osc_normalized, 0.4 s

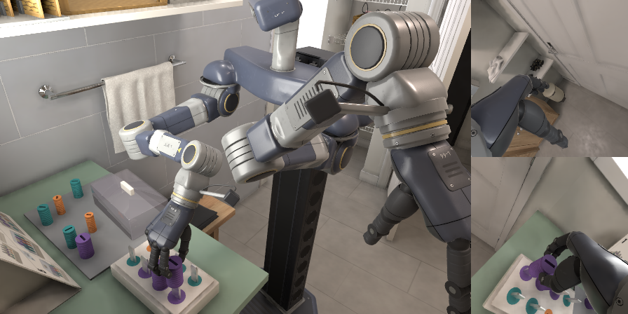R 486 142 158, 3 0 -100, 97 25 3, 31, tips 16 24 124, 24 70 125, 6 70 125, -10 43 56, -22 42 51. L 420 548 455, -1 0 -100, -26 -97 0, 96, tips 15 12 123, 21 -106 124, 4 -106 125, -13 -107 122, -28 -104 102. Base. Camera 725 605 736, -57 -64 -51, -76 65 3

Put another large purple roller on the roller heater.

[-0.002, 0.001, -0.050, 0.000, 0.000, 0.000, 0.67, 0.000, 0.000, 0.000, 0.000, 0.000, 0.000, 0.000, 0.000, 0.000, 0.000, 0.000, 0.000, 0.000, 0.000, 0.000, 0.000, 0.000, 0.000, 0.000, 0.000, 0.000, -1.00, 0.000, 0.000, 0.000, 0.000, 0.000, 0.000, 0.000, 0.000, 0.000, 0.000, 0.000, 0.000, 0.000, 0.000, 0.000, 0.000, 0.000, 0.000]
